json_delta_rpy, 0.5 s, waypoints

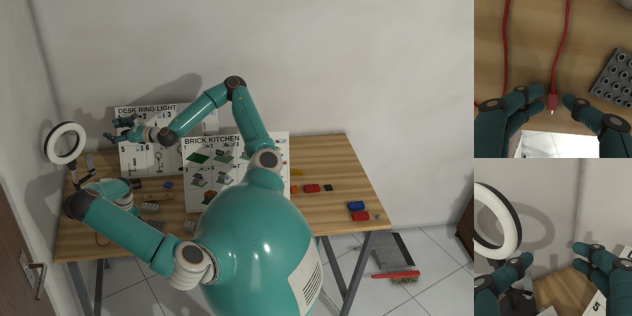R 653 -134 315, 97 15 -17, 16 -99 3, 49, tips 0 -34 146, 12 33 146, -12 32 146. L 469 42 22, -1 1 -100, -74 -67 0, 22, tips 0 20 145, 12 -19 147, -12 -19 147. Base. Camera -398 847 1416, 35 -66 -67, -87 -50 3

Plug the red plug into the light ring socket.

{"right": {"position": {"x": 0.0, "y": 0.0, "z": -0.1}, "thumb": {"thumb_x": 0.0, "thumb_y": -0.3, "thumb_z": 0.0}, "index": {"index_x": 0.0, "index_y": 0.3, "index_z": 0.1}, "middle": {"middle_x": 0.0, "middle_y": 0.3, "middle_z": 0.0}}, "left": {"position": {"x": 0.2, "y": 0.0, "z": -6.3}, "thumb": {"thumb_x": 0.0, "thumb_y": -0.2, "thumb_z": -0.4}, "index": {"index_x": 0.0, "index_y": -0.4, "index_z": 0.1}, "middle": {"middle_x": 0.0, "middle_y": -0.4, "middle_z": 0.1}}}
